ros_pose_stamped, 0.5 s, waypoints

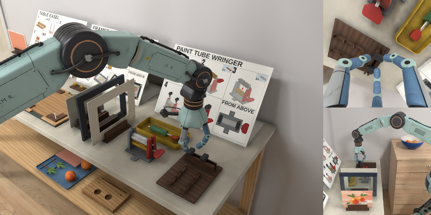R 638 -98 78, 0 0 -100, 97 24 0, 35, tips 0 -26 147, 22 12 147, -22 13 146. Base. Camera 63 -639 697, 55 66 -52, 77 -64 0
pose: {position: {x: 0.6381, y: -0.0977, z: 0.0775}, orientation: {x: -0.615, y: -0.789, z: 0.002, w: 0.001}}
gripper: {position: 0.0351}
thumb: {thumb_x: 0.0000, thumb_y: -0.0255, thumb_z: 0.1467}
index: {index_x: 0.0220, index_y: 0.0125, index_z: 0.1466}
middle: {middle_x: -0.0223, middle_y: 0.0130, middle_z: 0.1462}
base: {forward: 0.0000, left: 0.0000, turn_left: 0.000}

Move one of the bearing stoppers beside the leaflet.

pose: {position: {x: 0.6378, y: -0.0977, z: 0.0579}, orientation: {x: -0.618, y: -0.786, z: 0.006, w: 0.001}}
gripper: {position: 0.0356}
thumb: {thumb_x: 0.0000, thumb_y: -0.0257, thumb_z: 0.1468}
index: {index_x: 0.0224, index_y: 0.0126, index_z: 0.1467}
middle: {middle_x: -0.0225, middle_y: 0.0130, middle_z: 0.1467}
